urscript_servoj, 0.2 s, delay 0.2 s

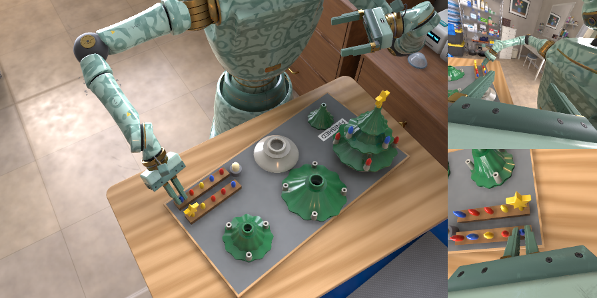R joints -51 92 47 104 -99 42 -21, 532 -457 40, 54 22 -81, 39 -92 1, 12. L joints 53 29 -11 124 -89 98 -58, 383 82 308, -29 -94 -16, -96 29 3, 110. Torso joints 194. Base. Camera 1138 -502 1115, -54 17 -82, 36 93 -5
servoj([-0.8920, 1.6014, 0.8226, 1.8225, -1.7299, 0.7262, -0.3674]) # right
rq_move(228) # right
servoj([0.9296, 0.5089, -0.1943, 2.1706, -1.5460, 1.7057, -1.0066]) # left
rq_move(0) # left
set_torso([0.194])
set_base([0.000, 0.000, 0.0000])

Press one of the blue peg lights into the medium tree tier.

servoj([-0.8489, 1.5849, 0.8475, 1.8424, -1.7600, 0.8063, -0.3683]) # right
rq_move(255) # right
set_base([0.000, 0.000, -0.0002])
